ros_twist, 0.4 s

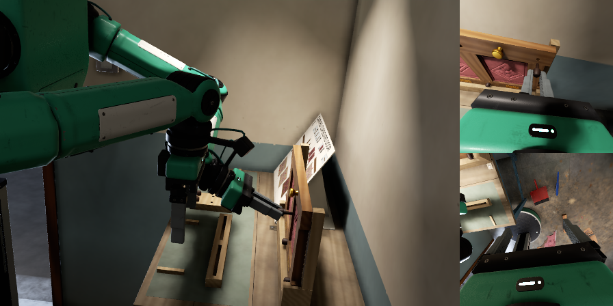R 480 -301 1138, 0 0 -100, 0 -100 0, 110. L 645 -82 1053, 90 -1 -43, -1 -100 0, 15. Base. Camera 585 -981 1519, -5 93 -35, 99 8 7

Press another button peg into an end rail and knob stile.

right_twist: {linear: {x: 0.000, y: 0.000, z: 0.000}, angular: {x: 0.00, y: 0.00, z: 0.00}}
right_gripper: {position: 0.110}
left_twist: {linear: {x: 0.031, y: 0.000, z: 0.002}, angular: {x: -0.01, y: -0.03, z: 0.00}}
left_gripper: {position: 0.000}
cmd_vel: {linear: {x: 0.000, y: 0.000}, angular: {z: 0.000}}
